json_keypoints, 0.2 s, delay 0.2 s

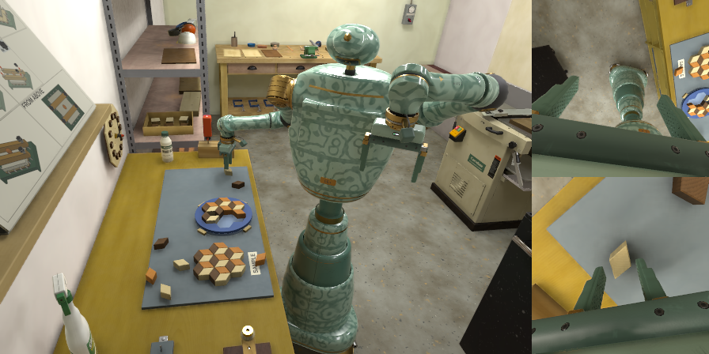R -60 -528 66, 0 0 -100, 98 18 0, 43. L 481 200 503, 0 0 -100, 0 -100 0, 110. Base. Camera 1299 205 935, -80 -31 -52, -39 92 4
{"right": {"points": [-60.5, -528.2, 186.1, -91.1, -534.2, 66.0, -29.1, -522.7, 66.2]}, "left": {"points": [481.1, 200.0, 622.5, 480.8, 135.0, 502.5, 480.8, 265.0, 502.5]}, "base": [0.0, 0.0, 0.000]}

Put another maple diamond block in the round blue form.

{"right": {"points": [-59.8, -529.5, 167.5, -90.5, -535.4, 47.4, -28.4, -523.9, 47.6]}, "left": {"points": [481.2, 200.1, 622.5, 480.9, 135.1, 502.5, 480.8, 265.1, 502.5]}}
